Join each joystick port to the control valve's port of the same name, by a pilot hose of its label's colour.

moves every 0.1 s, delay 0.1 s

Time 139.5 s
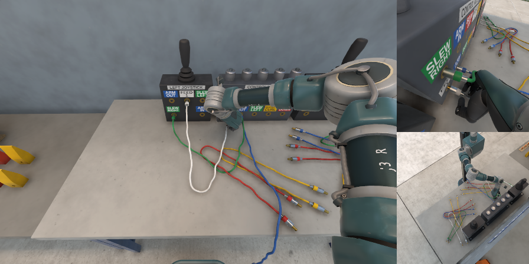C547 R530619378481589543598520501006t518532607i518561608m506544574r490540566l478539559e571538309 E500547

Rt500502500i500495500
Rt500502500i500499500
Rt500503499i500501499
Rt500503499
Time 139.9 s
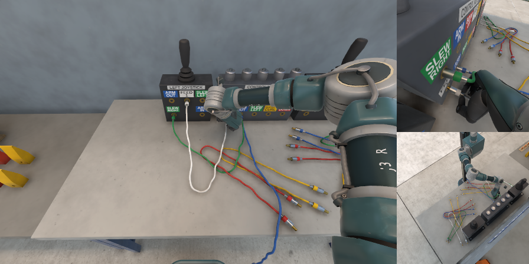C547 R530619378481589543598520501001t518534607i518558609m506544574r490540566l478539559e571538309 E500547

Rt500503500
Rt500503500
Rt500503500
Rt500503500
Rt500503500
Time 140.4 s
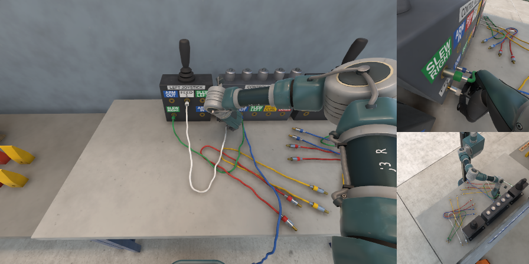C547 R530619378481589543598520501000t518539606i518559608m506544574r490540566l478539559e571538309 E500547

Rt500499500i500499500
Rt501508494i502490495m500500498r500500499l501500499
Rt503517488i504482489m500500497r500500497l501500497
Rt504522483i505478484m500500497
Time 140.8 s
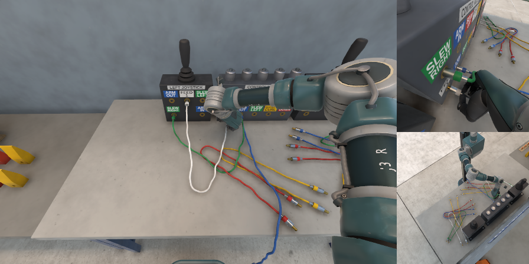C547 R530619378481589543598520501000t518539606i519559608m506544573r490540565l479539559e571538309 E500547

Rm500500497r500500497
Rt504523483m500500497r500500497l501501497
Rm500500497
Rm500500497r500500497
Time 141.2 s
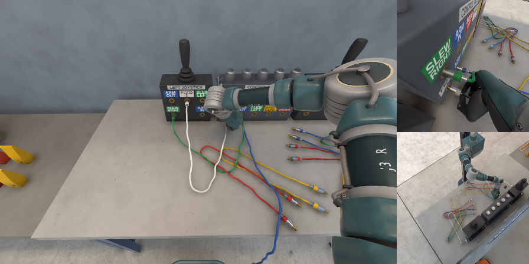C547 R530619378481589543598520501000t518539607i519558608m506544569r491540561l479540555e571538309 E500547

Ri505478484m500500497r499500497l500500498
Ri505478485
Rt502516489i503484490m500500501r500500501l500500501
R499500500t501503496i501495496m500500505r500500504l501499503
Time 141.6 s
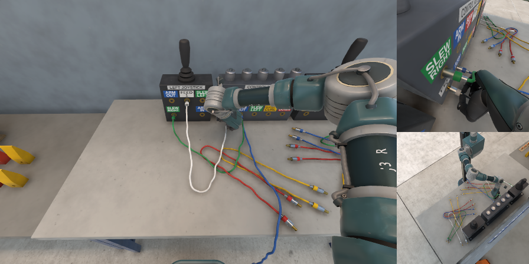C547 R530619378481589543598520501000t518539607i518558608m507544566r490540558l479540553e571538309 E500547

Rt500494500i500503499m500500506l500499505
Rt499493500i499504500m500500506
Rt499493501m500500502r500500502l500500503
Rt500497500i499503501m500500502r500500502
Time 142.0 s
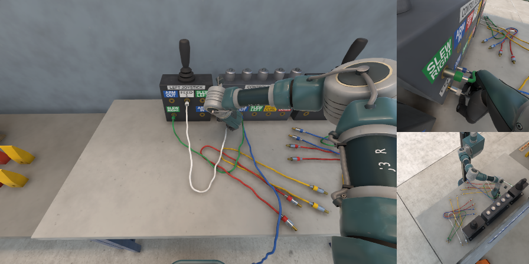C547 R530619378481589543598520501003t518534606i518561607m507544573r490540563l479539558e571538309 E500547

Rr500500502l500500502
R499501498r500500502l500500501
R499502499
R499502499
Ri500499500
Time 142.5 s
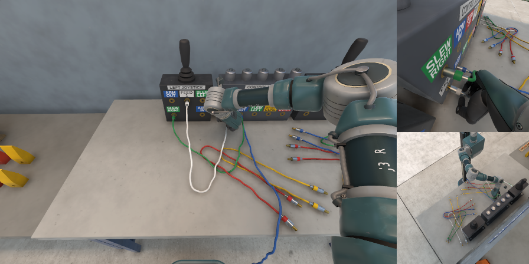C547 R530620378481589543598520501006t518532606i518563608m507544574r490540565l479539560e571539309 E500547

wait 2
Rt500503500i501497500
Rt500505500i501495500
Ri501495500
Ri500497500
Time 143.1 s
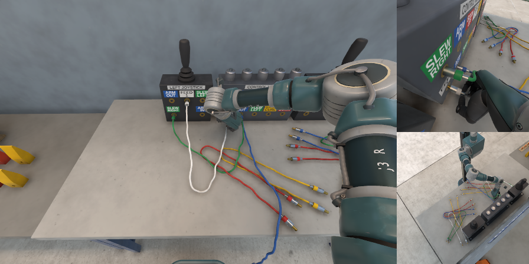C547 R530620378481589543598520501002t518535606i519560608m507544574r490540566l479539560e571539309 E500547

R499500499i500501499
Rt500502498i501494497l500500499
Rt502511492i503485491m500500497r500501498l500500498
Rt503519486i505478485r500500497l501500497
Rt503521486i505479485m500500497
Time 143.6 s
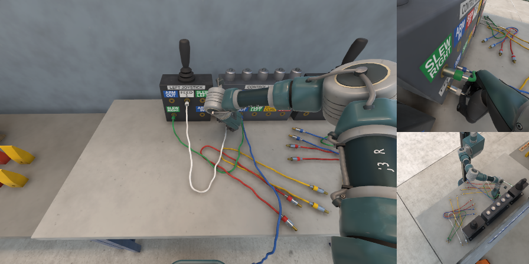C547 R530620378481589543598520501000t518537605i519556607m507544573r490540565l478539559e571539309 E500547

Rm500500497r500500497l501501497
Ri505480486m500500497r500500497
Rm500500497l501501498
Rt503521486i505479485m500500497r500500497l500500498
